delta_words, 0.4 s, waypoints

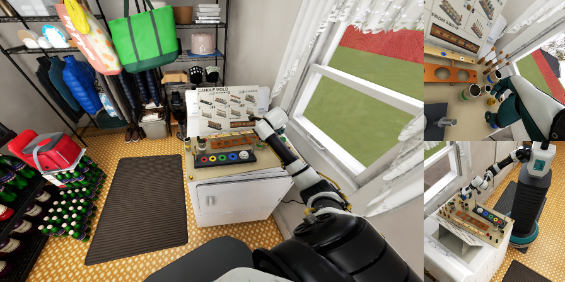R 315 512 561, 14 99 -5, 46 -2 89, 39, tips 15 20 125, 24 74 126, 6 73 125, -10 40 66, -21 39 60. Base. Head -26 43. Camera 1558, 0 69 73, 100 0 0

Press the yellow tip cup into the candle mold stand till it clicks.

R right 81 down 53 away 22 tipaway 3 cw 11 tipleft 8 close 2t500500500i500498500m500499501l500500501 B500500500
